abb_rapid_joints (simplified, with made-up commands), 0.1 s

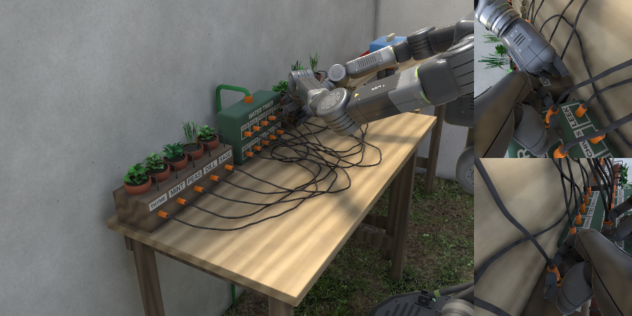R joints 67 37 -91 60 120 -28 -110, 638 -219 834, 63 -6 -77, -1 100 -8, 3, tips 18 34 106, 19 58 108, 6 45 63, -10 43 57, -22 41 51. L joints 61 -2 -62 52 50 -43 -60, 636 -105 900, 64 7 -77, 0 100 9, 3, tips 18 -34 106, 19 -58 108, 6 -45 63, -10 -43 56, -22 -41 51. Torso joints 349. Base. Camera -141 1270 1524, 53 -73 -44, -83 -56 -6
T_ROB_R: MoveAbsJ [67.0,37.4,-90.5,59.9,120.0,-27.6,-109.8], v10, fine, tool0;
T_ROB_R: g_MoveTo 3.0;
T_ROB_R: Set_thumb [17.8,33.7,106.1];
T_ROB_R: Set_index [18.6,58.3,108.1];
T_ROB_R: Set_middle [6.3,45.0,63.4];
T_ROB_R: Set_ring [-10.4,43.0,56.7];
T_ROB_R: Set_little [-21.8,41.5,51.3];
T_ROB_L: MoveAbsJ [60.7,-1.9,-62.4,52.3,50.4,-43.2,-59.9], v10, fine, tool0;
T_ROB_L: g_MoveTo 2.7;
T_ROB_L: Set_thumb [17.9,-33.9,106.2];
T_ROB_L: Set_index [18.5,-58.5,108.0];
T_ROB_L: Set_middle [6.2,-44.6,63.3];
T_ROB_L: Set_ring [-10.1,-42.9,55.9];
T_ROB_L: Set_little [-21.7,-41.5,51.2];
Set_torso [349.2];
Set_base [0.0,0.0,0.0];

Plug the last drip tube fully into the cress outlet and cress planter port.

T_ROB_R: MoveAbsJ [67.1,37.9,-90.8,60.7,119.8,-27.3,-109.4], v40, fine, tool0;
T_ROB_R: g_MoveTo 0.0;
T_ROB_R: Set_thumb [17.8,36.8,105.2];
T_ROB_R: Set_index [18.6,54.3,106.1];
T_ROB_R: Set_middle [6.3,44.8,62.8];
T_ROB_R: Set_ring [-10.5,43.1,56.7];
T_ROB_R: Set_little [-21.4,41.4,51.3];
T_ROB_L: MoveAbsJ [60.6,-1.8,-62.4,52.8,50.1,-43.4,-59.5], v20, fine, tool0;
T_ROB_L: g_MoveTo 0.0;
T_ROB_L: Set_thumb [18.8,-38.0,104.3];
T_ROB_L: Set_index [19.2,-54.4,105.9];
T_ROB_L: Set_middle [6.2,-44.6,63.4];
T_ROB_L: Set_ring [-10.6,-42.4,56.4];
T_ROB_L: Set_little [-21.9,-41.2,51.6];
